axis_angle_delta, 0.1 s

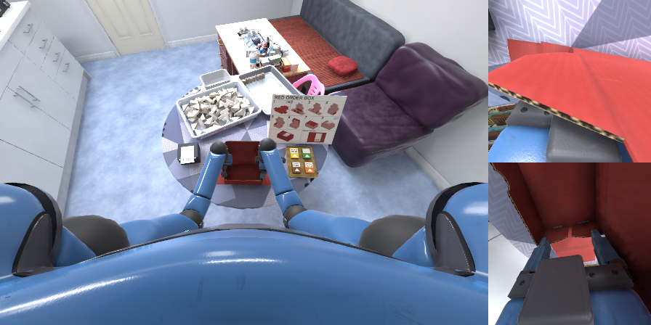R 488 -102 78, -1 0 -100, 100 -4 -1, 82. L 510 108 74, 15 -1 -99, -3 -100 0, 0. Base. Head 0 62. Camera 91 0 897, 47 0 -88, 0 -100 0

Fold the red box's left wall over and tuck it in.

right position: 0.0 0.1 -0.7; rotation: 0.15 -0.99 -0.02 0.1; gripper: 5.7
left position: 0.0 0.0 -0.6; rotation: 0.03 1.00 -0.05 0.6; gripper: 0.0
base: 0.0 0.0 0.0
